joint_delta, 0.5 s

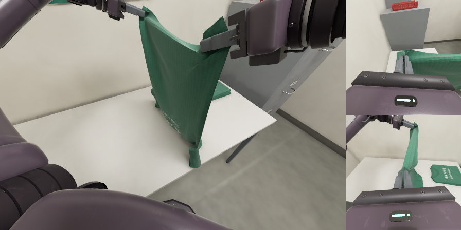R joints 142 51 -86 127 -45 15 -40, 393 38 535, 48 76 -44, 84 -54 0, 3. L joints 135 61 -114 71 -38 42 -102, 671 334 535, 69 -63 -34, -71 -67 -19, 3. Torso joints 706. Base. Head 18 48. Camera 130 26 615, 63 21 -75, 31 -95 0

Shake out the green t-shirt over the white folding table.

R440495494555548473470502 L514541452526461533398503 B500500500
